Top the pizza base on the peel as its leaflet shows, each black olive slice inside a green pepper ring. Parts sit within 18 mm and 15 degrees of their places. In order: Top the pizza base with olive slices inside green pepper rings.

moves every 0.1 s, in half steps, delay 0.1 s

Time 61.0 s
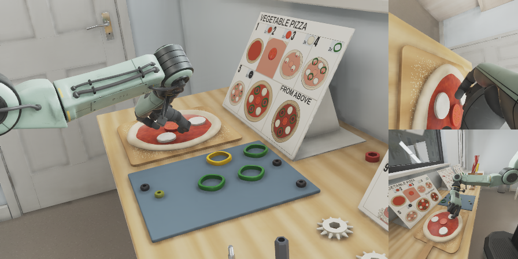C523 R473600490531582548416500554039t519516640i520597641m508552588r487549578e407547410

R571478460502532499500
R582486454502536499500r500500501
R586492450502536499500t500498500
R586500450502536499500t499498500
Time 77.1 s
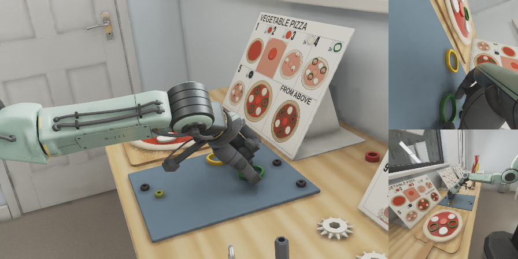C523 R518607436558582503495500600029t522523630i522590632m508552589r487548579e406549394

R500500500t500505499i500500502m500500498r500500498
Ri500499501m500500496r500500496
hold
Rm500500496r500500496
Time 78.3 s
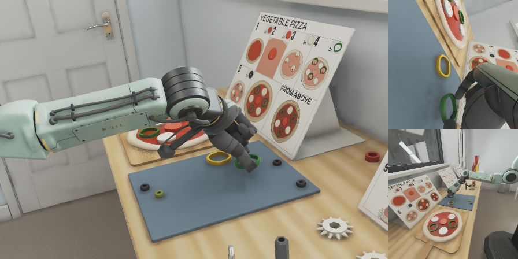C523 R516600439558582503495500600027t522526629i521590634m508553579r487550570e404550395

R463472571
R458478583
R454486591
R451492594
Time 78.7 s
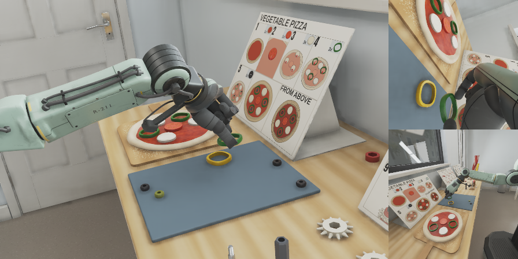C523 R508595455558582502495501600027t522526629i521590634m508553579r487550570e400551398

R450498595
R453502595
R453508593
R455514589
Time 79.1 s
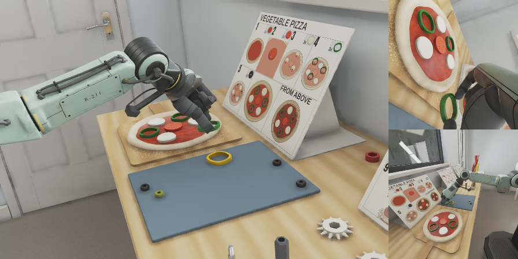C523 R497595477558582502495501600027t522526629i521590634m508553579r487550570e395552403

R460522576
R468528561
R478532542
R486534527
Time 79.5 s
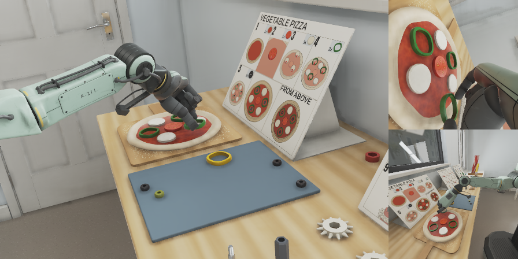C523 R489600492558582502495501600027t522526629i521590634m508554579r487550570e394551408

R493528514
R497520503
R499510498
R500502500502500499500
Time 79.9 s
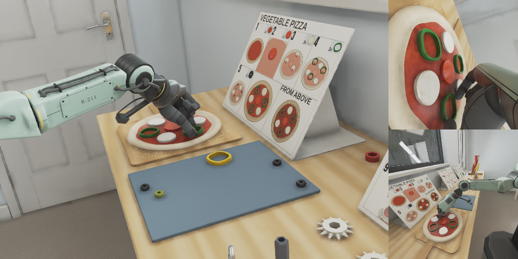C523 R488605495558582503495500600027t522526629i521591633m508554579r487550570e394551410

hold
hold
hold
R500498500t500501500i500499500
Rt500499500i500500501
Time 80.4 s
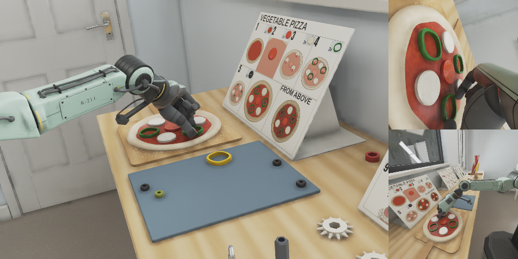C523 R488605495558581503495500600027t522526629i521591634m508554579r487550570e394551409

Ri500501502
R499494498t500498500i500502503
R499486496t500498500i499502503
R498476491t499495505i499503505m500499503r500499503
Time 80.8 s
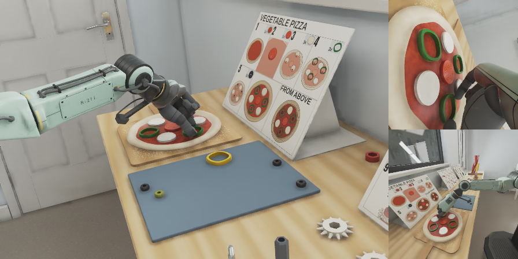C523 R488605495558581503495500600028t522525629i521592636m508554579r487550570e393551409

R493468482500498500500t498494507i499503504m500499506r500499506
R484466466498494501500t497496506i500502501m500500507r500499507
R480468449500492503500i500500498m500500506r500499505
R474476433500490503500t500499501m500500505r500499503
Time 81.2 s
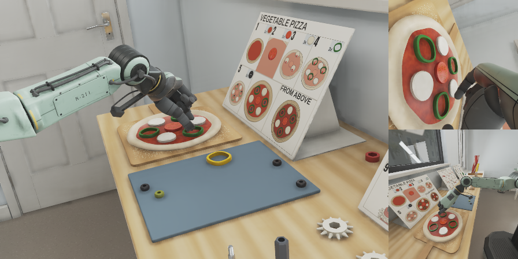C523 R486598491558581504493500600036t520519635i520595640m508553584r487549576e391552406

R468484419500488503500t501499501r500500502
R463490410500488503500
R464496408498488501500
R462502409497488503500
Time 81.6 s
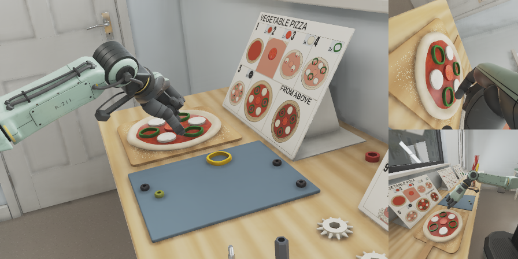C523 R479594474556582510484499599037t520518637i520595638m508552589r487549579e382555397

R461506407498488504500
R464510408498488504500
R464512408497488503500
R466514414497488503500
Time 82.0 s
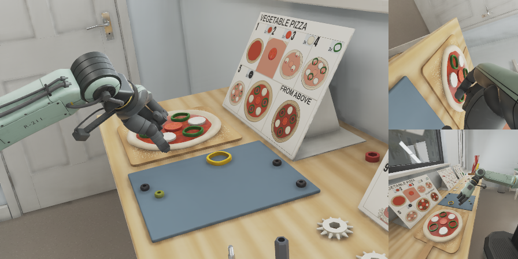C523 R470595454553583515474499597037t520518637i520595638m508553589r487549579e371556390

R469518424497490503500
R478522443
R485524463
R492516481498500501500
